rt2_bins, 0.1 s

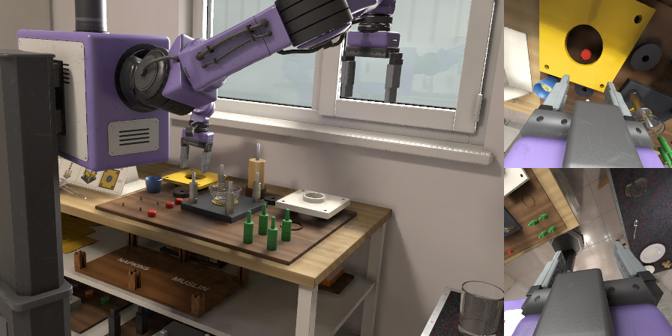R 450 -399 420, 0 0 -100, 0 -100 0, 94. L 563 322 99, -7 8 -99, 38 -92 -10, 68. Base. Camera -449 -992 515, 68 69 -24, 72 -69 4

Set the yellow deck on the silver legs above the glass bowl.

0 128 128 128 128 128 128 0 136 126 126 125 127 123 71 128 128 128
